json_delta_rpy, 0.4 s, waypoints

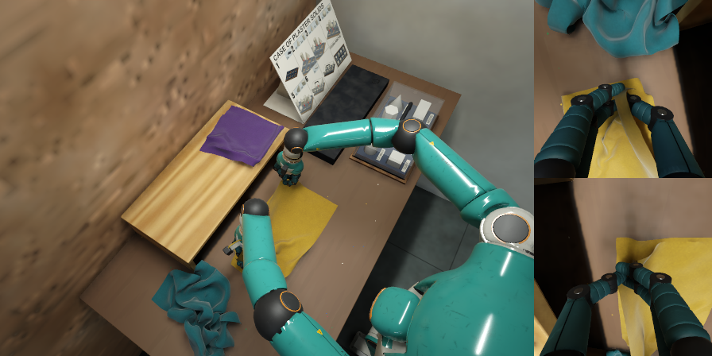R 602 -266 68, 13 2 -99, -99 -2 -13, 0, tips 0 -3 142, 12 -2 144, -12 5 147. L 563 43 72, 8 29 -95, 95 -30 -1, 0, tips 0 -1 143, 12 -6 147, -12 -3 147. Base. Camera 278 268 1121, 31 -41 -86, -83 -55 -4

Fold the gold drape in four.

{"right": {"position": {"x": 1.5, "y": -0.6, "z": -2.1}, "thumb": {"thumb_x": 0.0, "thumb_y": 17.4, "thumb_z": -10.9}, "index": {"index_x": 0.0, "index_y": -13.2, "index_z": -7.7}, "middle": {"middle_x": 0.0, "middle_y": -18.3, "middle_z": -10.1}}, "left": {"position": {"x": -2.1, "y": 0.9, "z": -0.2}, "rotation": {"roll": 1.4, "pitch": 5.0, "yaw": -10.3}, "thumb": {"thumb_x": 0.0, "thumb_y": -19.8, "thumb_z": -12.6}, "index": {"index_x": 0.0, "index_y": 21.1, "index_z": -11.2}, "middle": {"middle_x": 0.0, "middle_y": 20.9, "middle_z": -11.5}}, "base": {"forward": 0.0, "left": -0.1, "turn_left": 0.0}}
